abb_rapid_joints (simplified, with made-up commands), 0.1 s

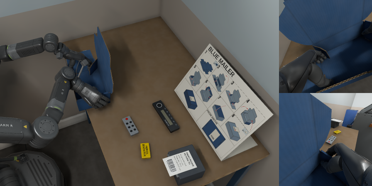R joints 51 17 -69 75 2 -99 145, 590 -186 895, 54 -3 -84, 7 -99 8, 3, tips 20 41 123, 21 62 127, 4 56 125, -13 50 121, -28 54 109. L joints 41 10 -35 71 32 -62 19, 588 46 885, -7 -23 -97, -97 24 1, 75, tips 15 -3 125, 22 -94 125, 4 -91 125, -12 -92 122, -28 -91 109. Torso joints 385. Base. Camera 243 -923 1941, 38 50 -78, 80 -60 0
T_ROB_R: MoveAbsJ [51.2,17.3,-68.8,74.6,2.4,-98.8,145.0], v10, fine, tool0;
T_ROB_R: g_MoveTo 3.1;
T_ROB_R: Set_thumb [19.5,40.9,122.7];
T_ROB_R: Set_index [20.7,61.7,126.5];
T_ROB_R: Set_middle [4.4,56.2,125.3];
T_ROB_R: Set_ring [-12.7,50.3,120.9];
T_ROB_R: Set_little [-27.8,53.7,109.2];
T_ROB_L: MoveAbsJ [41.0,9.9,-34.9,70.8,31.6,-62.4,19.3], v10, fine, tool0;
T_ROB_L: g_MoveTo 74.7;
T_ROB_L: Set_thumb [14.6,-2.7,124.7];
T_ROB_L: Set_index [22.3,-94.0,125.3];
T_ROB_L: Set_middle [4.1,-90.8,125.2];
T_ROB_L: Set_ring [-12.4,-91.7,121.6];
T_ROB_L: Set_little [-27.5,-90.8,108.6];
Set_torso [385.0];
Set_base [0.0,0.0,0.0];

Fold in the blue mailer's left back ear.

T_ROB_R: MoveAbsJ [51.1,17.2,-68.8,74.4,2.6,-98.3,145.0], v20, fine, tool0;
T_ROB_R: g_MoveTo 0.0;
T_ROB_R: Set_thumb [15.6,56.9,115.7];
T_ROB_R: Set_index [20.3,50.6,123.2];
T_ROB_R: Set_middle [4.8,50.1,122.6];
T_ROB_R: Set_ring [-12.4,48.7,120.1];
T_ROB_R: Set_little [-27.7,53.7,109.2];
T_ROB_L: MoveAbsJ [41.1,8.3,-35.6,70.7,30.0,-62.7,20.9], v150, fine, tool0;
T_ROB_L: g_MoveTo 83.9;
T_ROB_L: Set_thumb [14.6,1.6,124.7];
T_ROB_L: Set_index [21.5,-100.0,124.5];
T_ROB_L: Set_middle [4.1,-95.8,125.2];
T_ROB_L: Set_ring [-12.4,-95.7,121.6];
T_ROB_L: Set_little [-27.7,-96.7,106.7];
